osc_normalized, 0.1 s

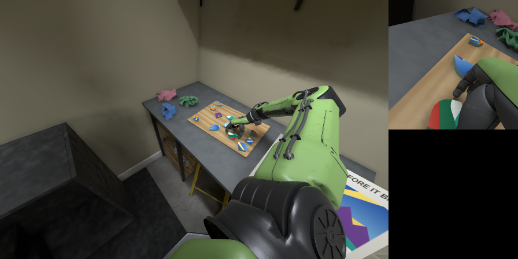R 373 -581 38, -5 20 -98, 97 25 0, 42, tips 15 7 125, 15 86 125, 6 43 74, -10 40 66. Base. Head -40 45. Camera 112 -56 618, 54 -45 -71, -64 -77 0

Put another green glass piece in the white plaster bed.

[0.000, 0.000, -0.007, 0.000, 0.000, 0.000, 0.12, 0.000, 0.000, 0.000, 0.000, 0.000, 0.000, 0.000, 0.000, 0.000, 0.000, 0.000, 0.000, 0.000, 0.000, 0.000, 0.000, 0.000]
